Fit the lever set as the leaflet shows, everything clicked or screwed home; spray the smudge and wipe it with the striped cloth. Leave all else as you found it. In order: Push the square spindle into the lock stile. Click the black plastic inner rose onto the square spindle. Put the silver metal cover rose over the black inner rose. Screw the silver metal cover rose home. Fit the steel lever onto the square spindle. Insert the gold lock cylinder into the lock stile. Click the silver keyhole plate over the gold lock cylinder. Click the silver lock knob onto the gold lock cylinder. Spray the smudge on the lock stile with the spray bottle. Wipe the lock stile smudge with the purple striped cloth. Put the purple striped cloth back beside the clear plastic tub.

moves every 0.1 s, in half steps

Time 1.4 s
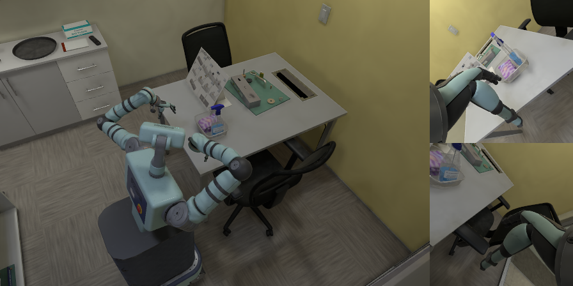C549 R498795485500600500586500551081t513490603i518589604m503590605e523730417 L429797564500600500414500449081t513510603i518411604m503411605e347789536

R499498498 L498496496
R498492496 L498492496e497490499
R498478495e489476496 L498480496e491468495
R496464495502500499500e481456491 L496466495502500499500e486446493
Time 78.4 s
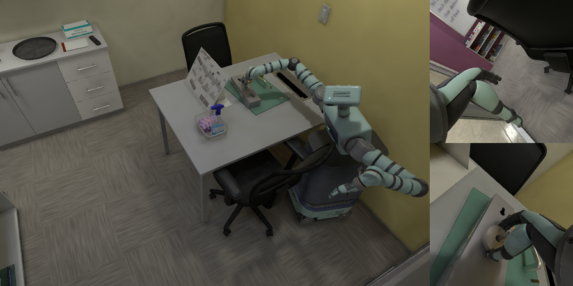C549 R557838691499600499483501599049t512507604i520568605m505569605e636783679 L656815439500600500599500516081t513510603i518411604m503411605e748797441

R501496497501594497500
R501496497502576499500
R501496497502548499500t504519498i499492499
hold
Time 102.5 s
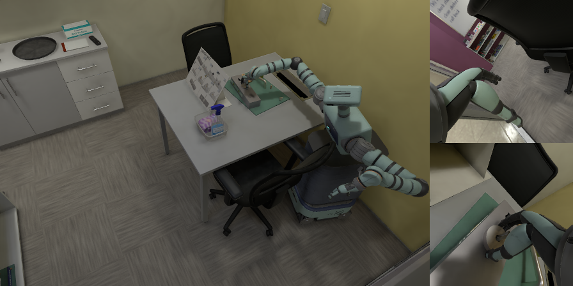C549 R557838690500600500459500591052t513506605i520570606m505570606e641783682 L656815439500600500599500516081t513510603i518411604m503411605e748797442

R502498499500508500500t501520498i499492499m500491498
R502498499500516500500t501521497i499491499m500489497
R503498501500524500500t502521497i499490499m499488497e479500488
R503498501500530500500
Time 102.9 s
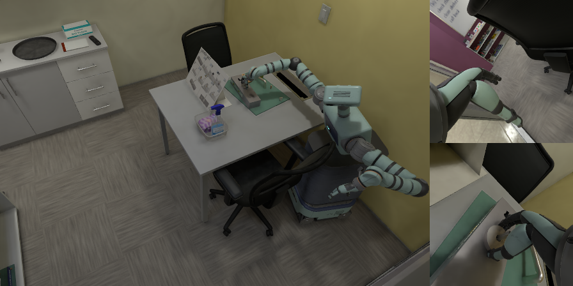C549 R557839690500600500467500594049t511508605i520570605m506570605e638783681 L656815439500600500599500516081t513510603i518411604m503411605e748797441

R503498501500532500500t505520497
R503498501500532500500t508520498m499487498
R504498500500534500500
R504498500500532500500t511520498
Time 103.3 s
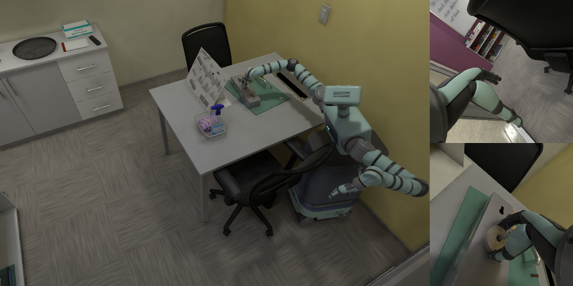C549 R557839690500600500493500600048t506509604i521569605m506570605e633784678 L656815439500600500599500516081t513510603i518411604m503411605e748797442

R502498499500524500500t512521498
R500498500500518500500t514521498
R500498500500514500500
R502498499500514500500t515521497i497490499m498488497
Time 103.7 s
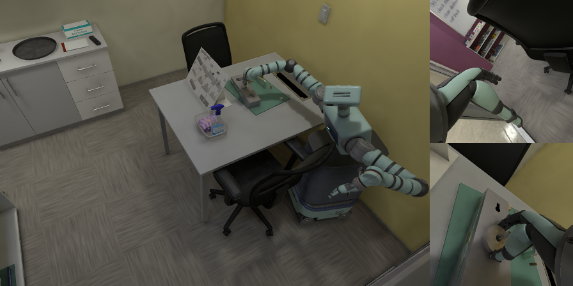C549 R557839690500600500506500600048t506508604i521569605m507570605e630784676 L656815439500600500599500516081t513510603i518411604m503411605e748797442

R502498499500514500500t516522497
R502498499498514501500
R504496500500498500500
hold
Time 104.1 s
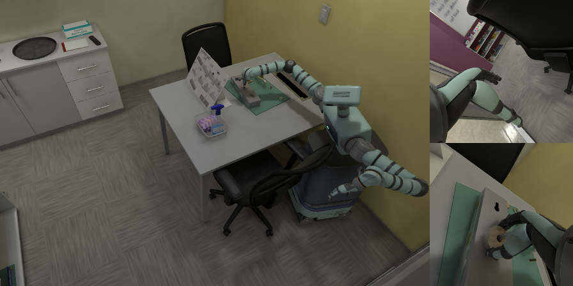C549 R557839690500600500509500600049t514508605i521569605m506571605e630784675 L656815439500600500599500516081t513510603i518411604m503411605e748797442

R504496500t507521497m498487498
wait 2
Rt504515498i498493499m499491498
Rt501504500i500498500m500497500
R504494500t500499500i500501500m500501500
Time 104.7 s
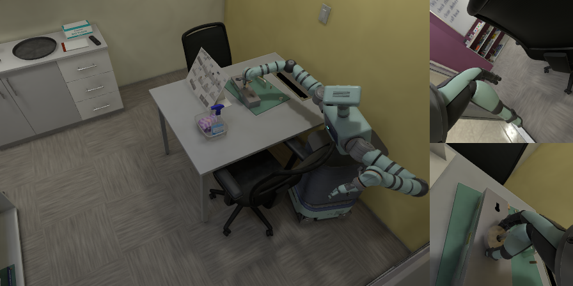C549 R557839690500600500508500600050t514507605i521569605m505571605e630784676 L656815439500600500599500516081t513510603i518411604m503411605e748797442

Rt501499500i500501500m500501500
Rt501499500i500502500m500502500
Rt501498500i500502500m500502500
Rt500494500i500507500m500506500
Rt499494500i499506500
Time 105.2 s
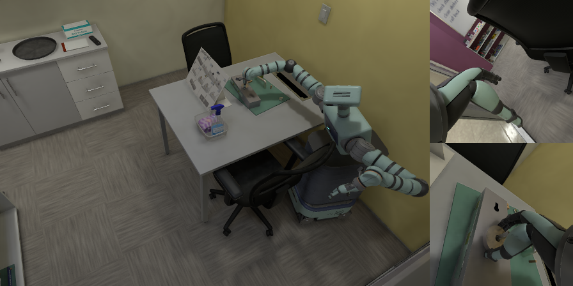C549 R557838690500600500509500600055t515505605i521572605m505573605e630784676 L656815439500600500599500516081t513510603i518411604m503411605e748797442

R502498499t498496500
Rm500501500
Rt499500500
hold
R503486501
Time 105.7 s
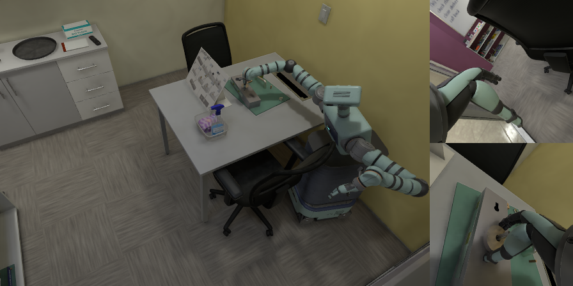C549 R557838690500600500509500600065t513500605i520577605m505578605e630784676 L656815439500600500599500516081t513510603i518411604m503411605e748797442

R503468501
R502452499t500505500i500495500m500495500
R502442499t500511500i500489500m500489500
R503444501t499511500i500489500m500489500
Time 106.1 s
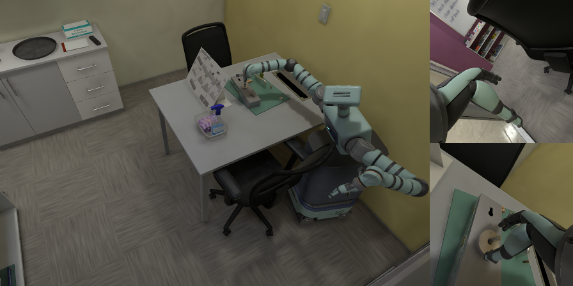C549 R557831690500600500509500600060t513502605i520575605m505575605e630782675 L656815439500600500599500516081t513510603i518411604m503411605e748797442

R502450499t500502500i500499500m500499500
R502464499t500509499i500497499m500496499
Rt500503500i500498500m500498500
R503494501t500504500m500496500
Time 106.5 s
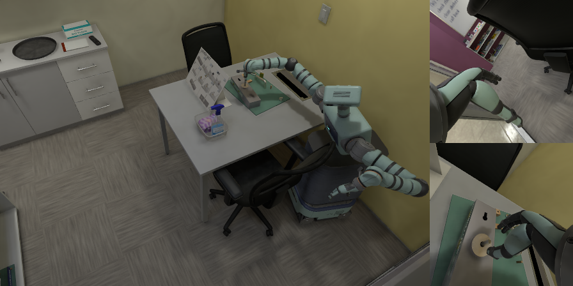C549 R557822690500600500509500600041t513513604i520567605m505567605e630780675 L656815439500600500599500516081t513510603i518411604m503411605e748797442

Rt501511499i500492500m500492499
Rt500499500i500499500m500499500
Rt500498500i500501500m500501500
R502496499497496499500
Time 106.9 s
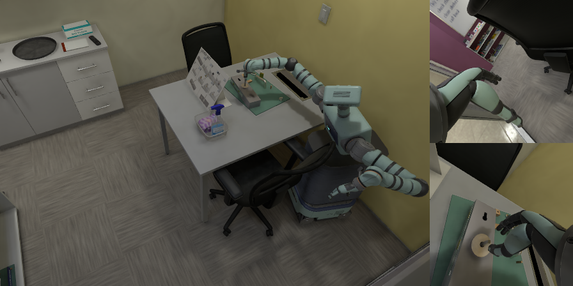C549 R557822690500600500509500600033t513517604i520563605m505563605e631780675 L656815439500600500599500516081t513510603i518411604m503411605e748797442

R501494497493490494500
R501494497489484490500
R501492497485476487500e491514500
R501490497483470486500e492520501
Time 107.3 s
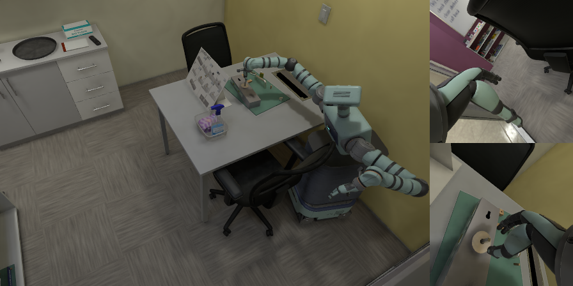C549 R557821690506600494499506600039t513513605i520565605m505565605e630781675 L656815439500600500599500516081t513510603i518411604m503411605e748797442

R504490500477464484500e495520502
R510488502475456483500e495520504
R514488507471450485500e499522507
R518488511470444487500e501526506 Le497500497
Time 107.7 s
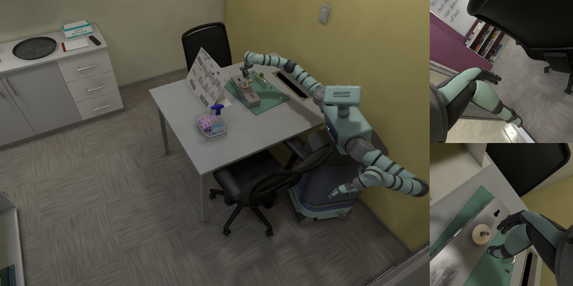C549 R559819689522596481471525592040t513513605i520566605m505565605e630786676 L656815439500600500599500516081t513510603i518411604m503411605e748797442

R524488520467438491500e504526509 Le497496497
R530490528467434495500e508526507
R535494534468432502500e509526509
R541496541468432508500e512528512 Le498500496
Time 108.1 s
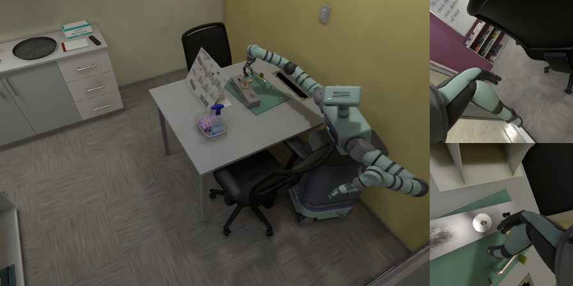C549 R566818695541587473431549554040t513513605i520566605m505565605e633791679 L656815439500600500599500516081t513510603i518411604m503411605e748798442

R545498545472432515500e515528513
R548502548475432522500e516524515
R551506549479434527500e518522516
R551508549483440530500e522516514
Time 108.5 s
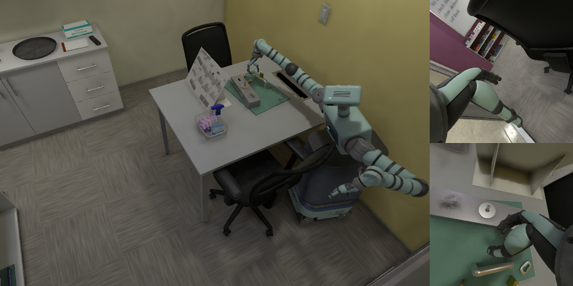C549 R576819706540589477409541502040t513513605i520566605m505565605e638796683 L656815439500600500599500516081t513510603i518411604m503411605e748797441

R549510546488446532500e520516515
R546508543492452535500e518516511
R542506538495460533500
R538506531498468529500
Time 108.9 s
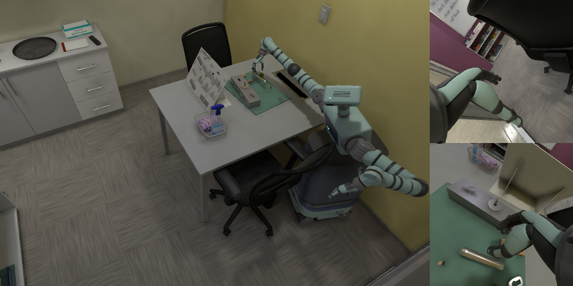C549 R584821716526595481407519468040t513513605i520566605m505565605e643800686 L656815439500600500599500516081t513510603i518411604m503411605e748797441

R531506525498474525500
R524504520500480520500
R517500512502486514500
R511498504501492508500
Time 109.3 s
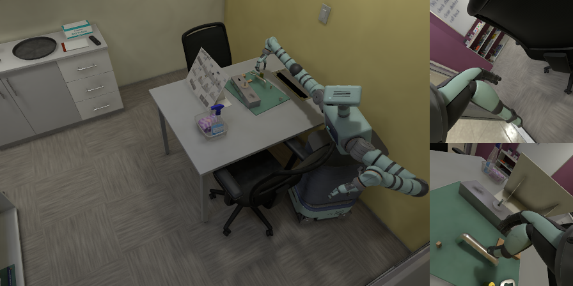C549 R590823722510598484413501451040t513513605i520566605m505565605e646800687 L656815439500600500599500516081t513510603i518411604m503411605e748797441

hold
hold
R502496499
hold
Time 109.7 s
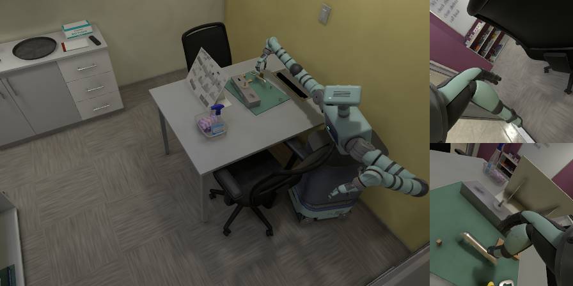C549 R590823722509598484414500450040t513513605i520566605m505565605e646801687 L656815439500600500599500516081t513510603i518411604m503411605e748797441

R503502497t500502500i500499500
R504522494t500501500m500499500
R507542492500502500500
R508554494
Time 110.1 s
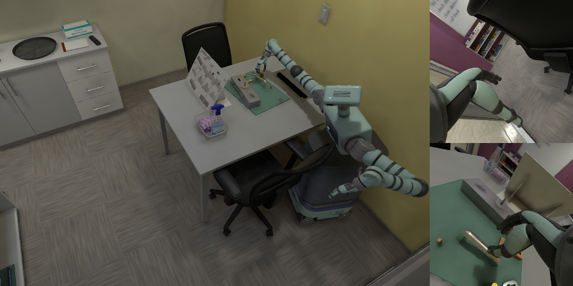C549 R591829721509598485413500450038t513514605i520565605m505565605e649807689 L656815439500600500599500516081t513510603i518411604m503411605e748797441

R506558495
R505548496
R505536496
R504526494501500502500
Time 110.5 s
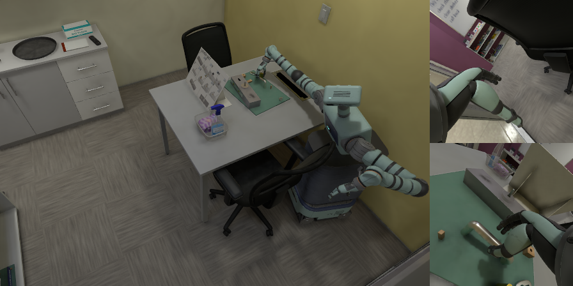C549 R591839720509598484413500450038t513514605i520565605m505564605e653816689 L656815439500600500599500516081t513510603i518411604m503411605e748797441

R505518496
hold
hold
R501496497i500499500
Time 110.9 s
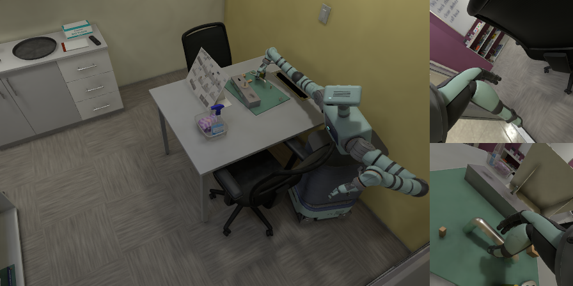C549 R592843720509598485413500451038t513514605i520565605m505564605e654819689 L656815439500600500599500516081t513510603i518411604m503411605e748797441

Rt500506500i500494500m500494500
Rt500512500i500488500m500488500
Rt500512500i500488500m500488500
Rt500511500i500489500m500489500
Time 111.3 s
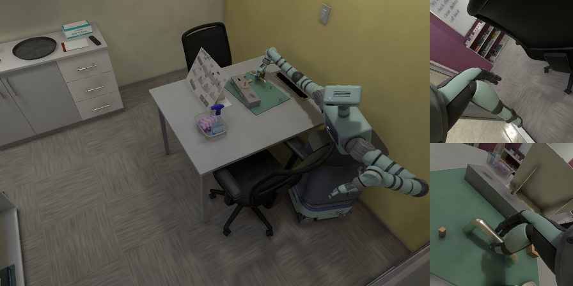C549 R592843719509598485413500451020t513523605i520555606m505555605e654819689 L656815439500600500599500516081t513510603i518411604m503411605e748797441

Rt500504500m500495500
Rt500501499i500498499m500499499
Rt500506497i499497498m500498498
Rt501511496i499496498m500496498
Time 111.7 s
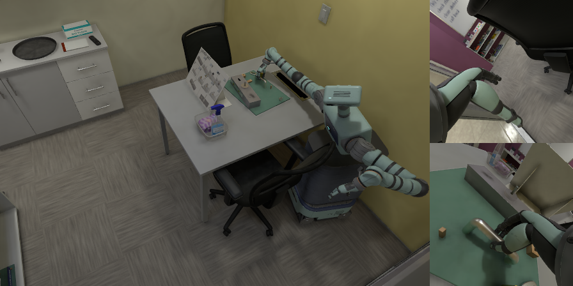C549 R592843719509598485413500451016t513523605i520552606m505552605e654819689 L656815439500600500599500516081t513510603i518411604m503411605e748797441

hold
Ri499495499
hold
hold
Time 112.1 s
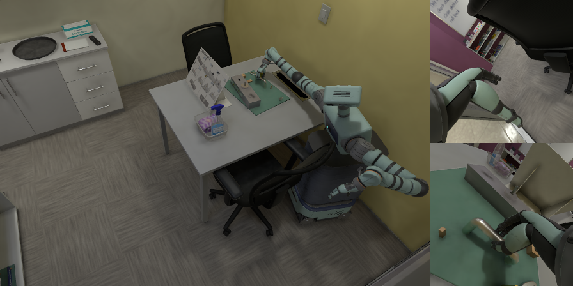C549 R592843719509598485413500451014t513525604i520552606m506552605e654819689 L656815439500600500599500516081t513510603i518411604m503411605e748797441

hold
hold
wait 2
R497474484500502500500
R492454468500506500500
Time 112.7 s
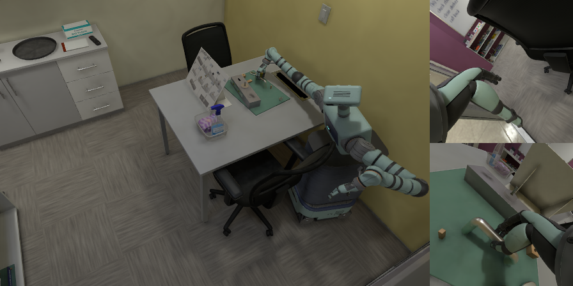C549 R591841718509598485413500451014t513525604i520552606m506552605e654819689 L656815439500600500599500516081t513510603i518411604m503411605e748797441

R486450454501516502500
R480452446503526501500
R478458446503534501500e520522500
R478460453502536504500
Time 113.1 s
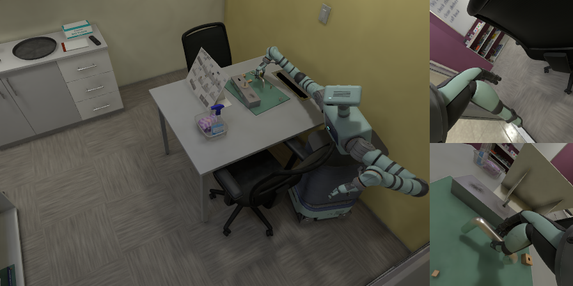C549 R586832707505599486405501468014t513525604i520552606m506552606e660822690 L656815439500600500599500516081t513510603i518411604m503411605e748797441

R482462460501536502500
R484462465503538501500
R484466470503536501500
R485468472503536501500
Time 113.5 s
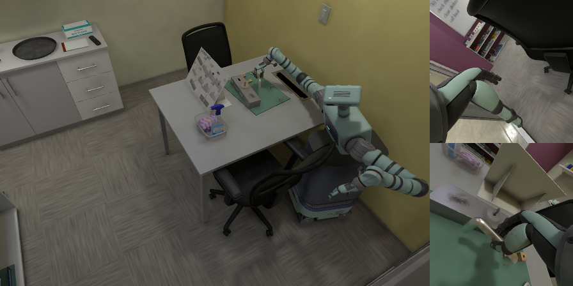C549 R582825700501599487400500496014t513525604i520552606m506552606e663821691 L656815439500600500599500516081t513510603i518411604m503411605e748797441

R483468473504536500500
R484468474504536500500t501509498m499495497e497478503
R487470477503536501500
R486470480503536501500
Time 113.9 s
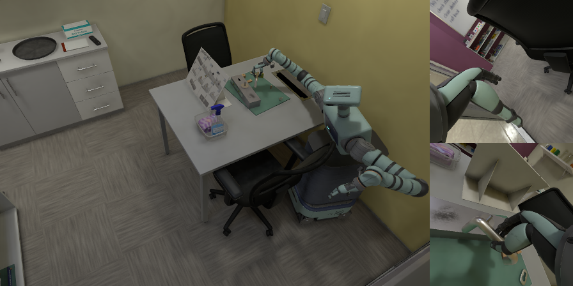C549 R578819694498600491403500524014t513525604i520552606m505552605e663815692 L656815439500600500599500516081t513510603i518411604m503411605e748797441

R486470480504536500500
R487470482504536498500
R488472483502536499500
R489474485502536499500
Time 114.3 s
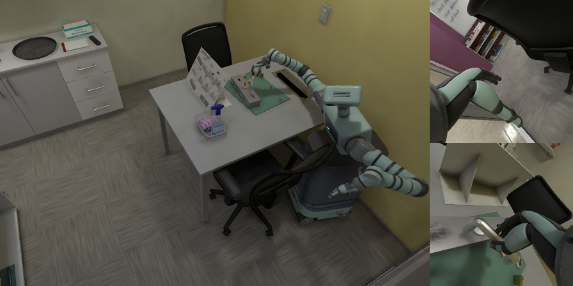C549 R575814691497600494412500547014t513525604i520552606m505552605e661804692 L656815439500600500599500516081t513510603i518411604m503411605e748797441

R488474488504538498500
R489476490504538498500
R490478492504536498500
R491478495503536497500
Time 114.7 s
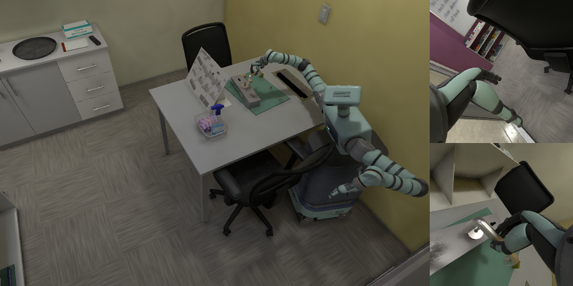C549 R571809688497600498431500573014t513525604i520552606m505552605e657790690 L656815439500600500599500516081t513510603i518411604m503411605e748797441

R494482501501536497500
R494486505502536499500
R497492517504534498500
R502500528503530497500
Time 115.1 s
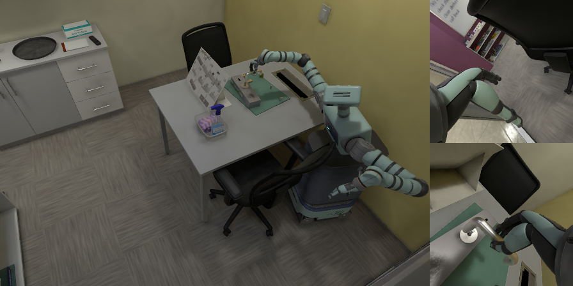C549 R569807689498600499451500587014t513525604i520552606m505552605e653778685 L656815439500600500599500516081t513510603i518411604m503411605e748797441

R506512528501520497500
R508518523500508500500
R507512515500502500500m500496499
hold
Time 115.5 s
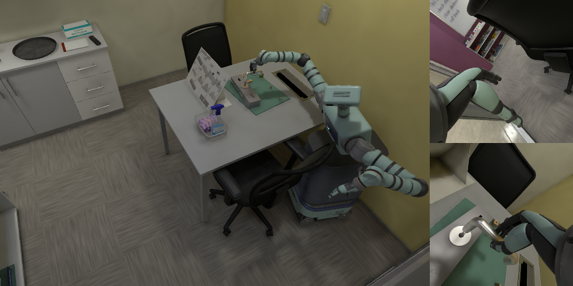C549 R570810695500600500462500593014t513525604i520552606m505552605e653778685 L656815439500600500599500516081t513510603i518411604m503411605e748798441

R504496498
hold
hold
hold
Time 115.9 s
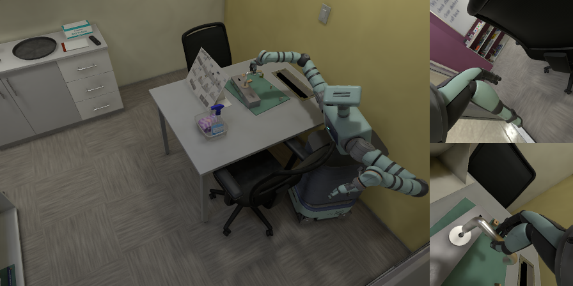C549 R570811695500600500463500593014t513525604i520552606m505552605e653778685 L656815439500600500599500516081t513510603i518411604m503411605e748798441

hold
hold
R503504501505500496500
R501514502507500490500
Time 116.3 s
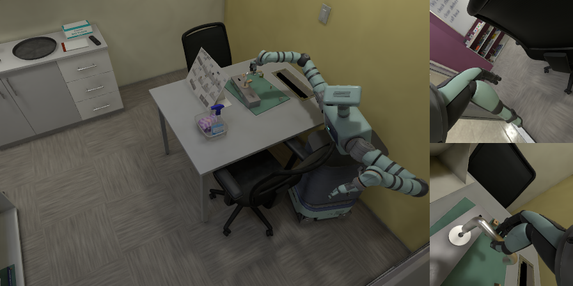C549 R570811695502600502463499593014t513525604i520552606m505552605e652777684 L656815439500600500599500516081t513510603i518411604m503411605e748798441

R501516502
R503514501501500497500
R503510501
R502506499
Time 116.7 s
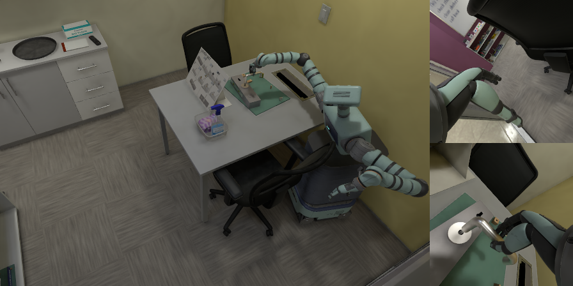C549 R570816696505600503462499593014t513525604i520552606m505552605e651776683 L656815439500600500599500516081t513510603i518411604m503411605e748798441

hold
hold
R504496500
hold
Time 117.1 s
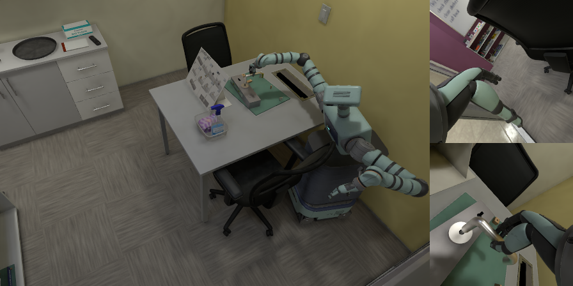C549 R570816696505600503462499593014t513525604i520552606m505552605e651776683 L656815439500600500599500516081t513510603i518411604m503411605e748798441

hold
R504506498t500509498
R504516498
R503518501
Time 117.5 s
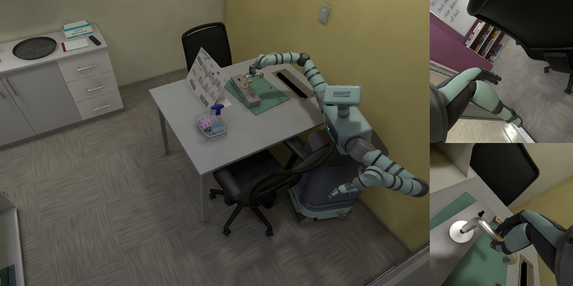C549 R570819695505600503462499593015t513525604i520552606m505552605e651776683 L656815439500600500599500516081t513510603i518411604m503411605e748798441

R503514501
R504510500
R504508500
hold
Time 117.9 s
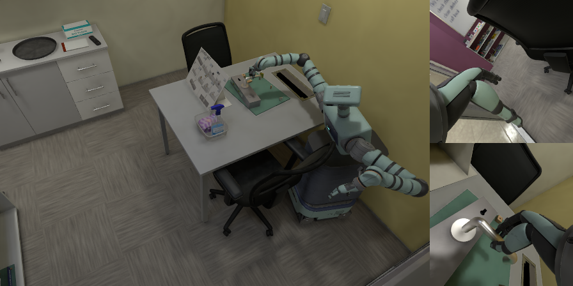C549 R570822696505600503462499593015t513525604i520552606m505552605e651777684 L656815439500600500599500516081t513510603i518411604m503411605e748798441

hold
R504496498
hold
R502496499t500507498i500496498m500497498
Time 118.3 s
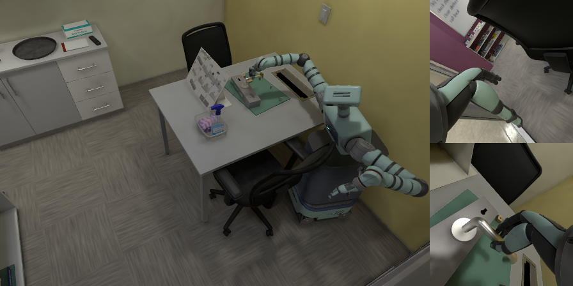C549 R570823696505600503462499593015t513525604i520552606m505552605e652777684 L656815439500600500599500516081t513510603i518411604m503411605e748798441

R502498499t500502500i500499500m500499500
Rt500499500i500501500m500501500
Rt500499500i500502500m500501500
R499498498501500502500t500498500i500502500m500502500
